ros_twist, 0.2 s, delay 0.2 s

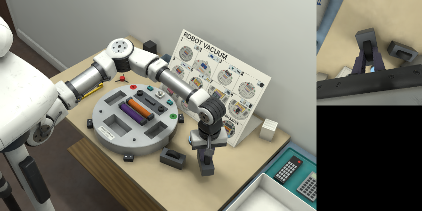R 579 -425 907, 1 -1 -100, -70 72 -2, 17. Base. Camera -98 -742 1906, 55 42 -72, 61 -79 0

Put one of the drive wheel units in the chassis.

twist: {linear: {x: 0.020, y: 0.234, z: 0.045}, angular: {x: 0.03, y: -0.08, z: -0.94}}
gripper: {position: 0.008}
cmd_vel: {linear: {x: 0.000, y: 0.000}, angular: {z: 0.00}}
